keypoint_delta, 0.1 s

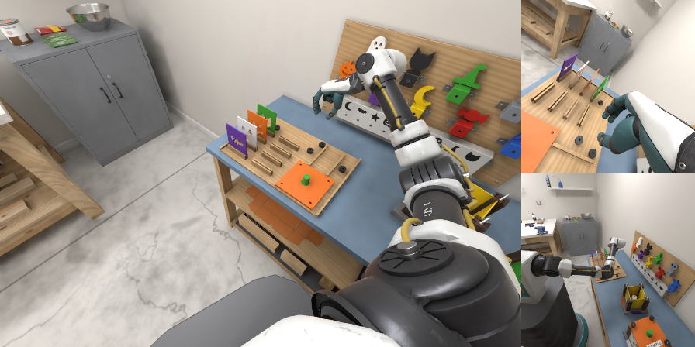R 221 424 617, -8 100 4, -72 -8 68, 26, tips 15 26 124, 24 67 125, 7 67 125, -10 40 66, -22 39 60. Base. Head -29 49. Camera 642, 1 77 63, 100 -1 0

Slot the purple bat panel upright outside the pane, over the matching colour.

R465504499499500494504499511t500499500i500500500m501501499r500500500l500500500 B500500500 E500499
